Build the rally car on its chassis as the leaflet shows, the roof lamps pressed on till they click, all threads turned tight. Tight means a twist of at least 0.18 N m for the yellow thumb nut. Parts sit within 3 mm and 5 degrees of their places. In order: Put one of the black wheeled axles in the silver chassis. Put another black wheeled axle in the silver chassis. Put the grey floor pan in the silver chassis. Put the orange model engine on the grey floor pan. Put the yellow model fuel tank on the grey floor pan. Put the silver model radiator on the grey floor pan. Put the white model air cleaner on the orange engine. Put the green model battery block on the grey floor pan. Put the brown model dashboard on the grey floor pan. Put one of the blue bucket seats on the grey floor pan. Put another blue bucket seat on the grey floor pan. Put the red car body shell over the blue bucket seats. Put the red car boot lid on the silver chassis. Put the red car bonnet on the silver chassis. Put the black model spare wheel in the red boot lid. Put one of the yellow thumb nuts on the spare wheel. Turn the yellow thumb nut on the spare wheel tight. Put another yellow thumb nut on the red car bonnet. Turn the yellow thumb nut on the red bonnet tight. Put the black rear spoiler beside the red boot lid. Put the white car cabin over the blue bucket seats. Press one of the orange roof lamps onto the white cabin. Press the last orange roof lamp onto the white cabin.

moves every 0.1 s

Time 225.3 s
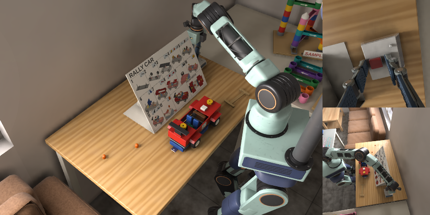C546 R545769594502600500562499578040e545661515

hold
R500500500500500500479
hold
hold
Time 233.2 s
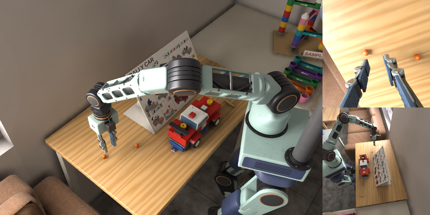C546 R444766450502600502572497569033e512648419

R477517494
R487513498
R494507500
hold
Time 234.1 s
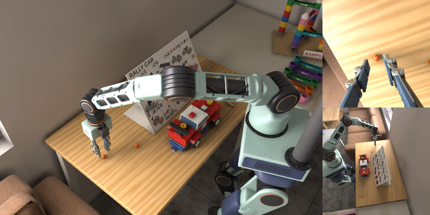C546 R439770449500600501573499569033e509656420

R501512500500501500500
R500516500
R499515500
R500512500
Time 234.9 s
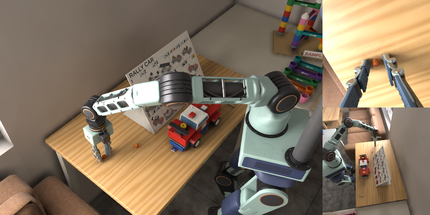C546 R439778449500600501573499568033e507661420

hold
hold
hold
hold
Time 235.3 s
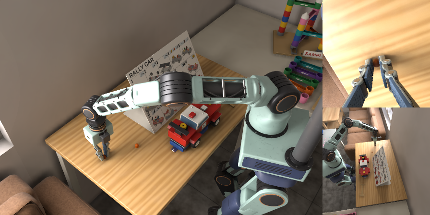C546 R439778449500600501573499568015e507661420

hold
hold
hold
R501492500
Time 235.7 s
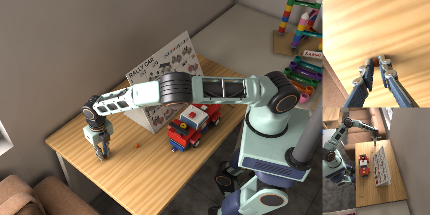C546 R439778449500600501573499568014e507661420

R505483502
R516477508
R530476515500501500500
R540477520500502500500
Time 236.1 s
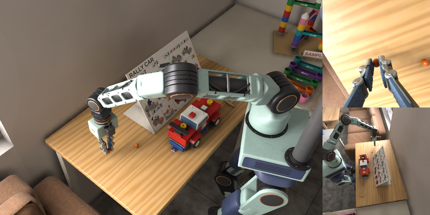C546 R446770453500600501574500568014e511650419

R546479522500502499500e518464501
R548481523500502498500
R549482524500503499500
R548482525500503499500
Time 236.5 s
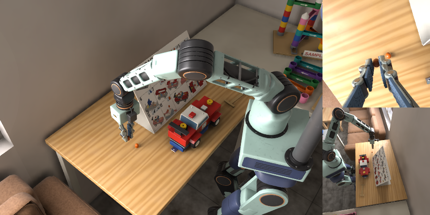C546 R467761462499600501576500565014e520633421

R549482525
R549482524500502498500
R549482525e522474510
R549482526500502499500
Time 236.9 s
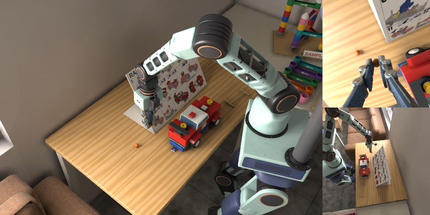C546 R489753472500600500578500563014e530620427

R548483525500503499500
R549482525501503499500
R549483525501502499500
R549486525500502499500
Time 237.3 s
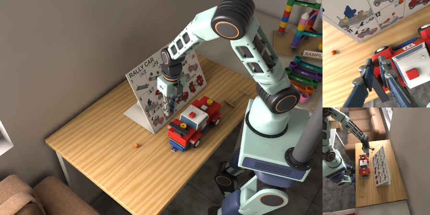C546 R511745482500600500580500560014e543609434

R547490524500502499500
R540496521500502499500e513491512
R533501518501502499500
R522505513
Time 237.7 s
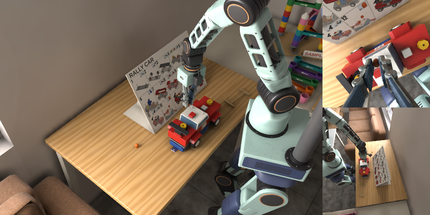C546 R529743490500600500582500557014e550604441

R513506508
R506505503
hold
R500500500
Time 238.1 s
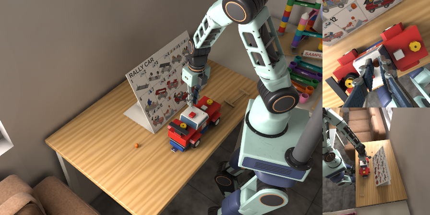C546 R533745492500600500582499557014e550604443

hold
hold
R499504500
R500509500
R500510500
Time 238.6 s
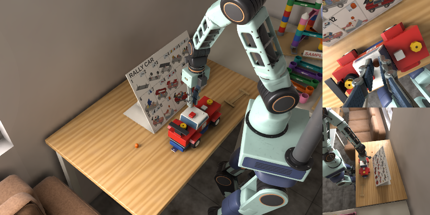C546 R532747492501600501582499557014e548605443

R500508500
R500508500
R500508500
R500508500
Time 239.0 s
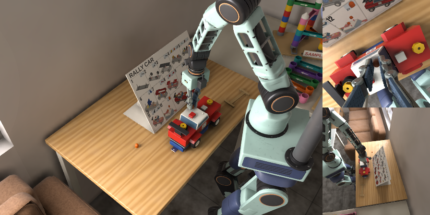C546 R532749492500600500582500557014e546606445

R500509500
R500510500
R500510500
hold
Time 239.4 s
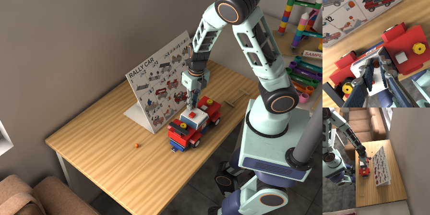C546 R532750492500600501582500557015e545607446

hold
R500503500
R500499500
R500498500
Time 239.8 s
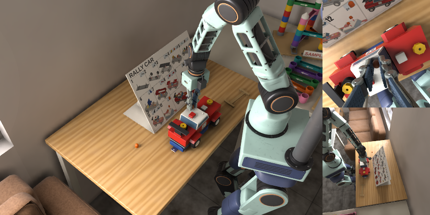C546 R532750492500600500582499557014e546607446

hold
hold
hold
R500501499
R500502499500500500510
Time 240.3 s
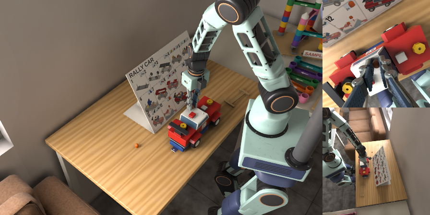C546 R532750492501600501582499557014e546607446

hold
hold
R499501500
R499499500
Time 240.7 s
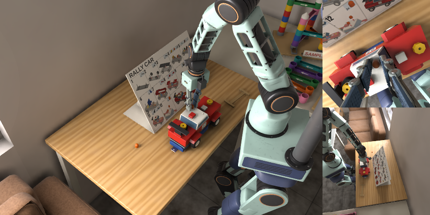C546 R532750492501600501582499557024e546607446

R499490501
R498480499
R487477493499501500500
R473481486499502499504
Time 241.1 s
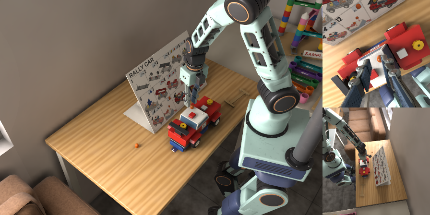C546 R528742490500600500583500556024e550604442

R458494479498502498500e485509477
R450507474498503498505e470519479
R447518472498503498500e464524482
R449523473497503499500e464527486
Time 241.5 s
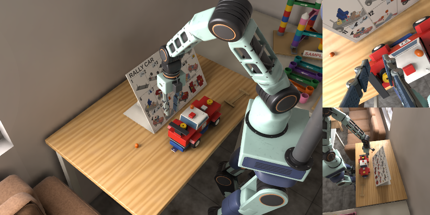C546 R507746480504600497585498553031e540611432

R451527474497503500500
R450529474497503500500
R451530475497503500500
R453531476497503500500
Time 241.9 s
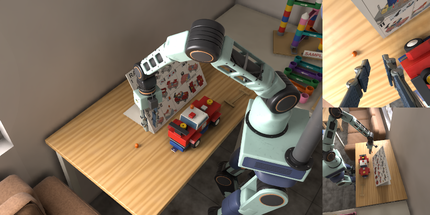C546 R485759469506600493587498549031e525625428

R460529480498502500500
R468526484498502500500
R479521490
R488515495
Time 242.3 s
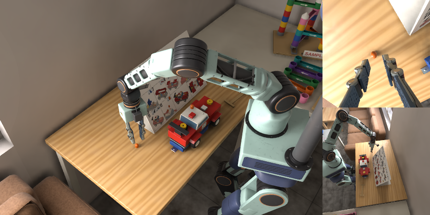C546 R473769464507599491588498547031e516638427

R495507499
R499503500
hold
hold
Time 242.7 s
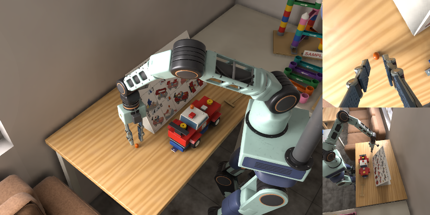C546 R472770463506599491588499547031e515639427

R500505501
R500512501
R500515500e494511500
R500515499e495510499
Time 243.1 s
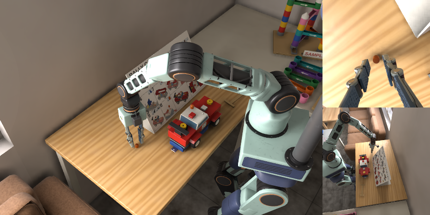C546 R472775464506599491588499547031e513642427

R500512499e496508500
R500508500
R500504500
hold
